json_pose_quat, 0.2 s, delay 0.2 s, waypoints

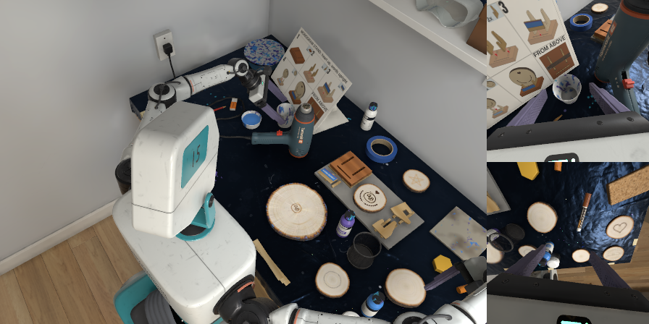R 443 -504 179, -31 15 -94, -43 -90 0, 112. L 692 314 74, 45 -48 -75, -73 -68 0, 108. Base. Camera -114 -390 1197, 38 44 -81, 76 -66 0
{"right": {"position": [0.443, -0.504, 0.179], "rotation": [0.039, -0.961, 0.217, 0.168], "gripper": 0.112}, "left": {"position": [0.692, 0.314, 0.074], "rotation": [0.140, 0.858, -0.376, 0.322], "gripper": 0.108}, "base": [0.000, 0.000, 0.000]}

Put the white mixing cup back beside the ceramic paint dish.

{"right": {"position": [0.443, -0.504, 0.180]}, "left": {"position": [0.703, 0.302, 0.055], "rotation": [0.143, 0.859, -0.371, 0.323]}}
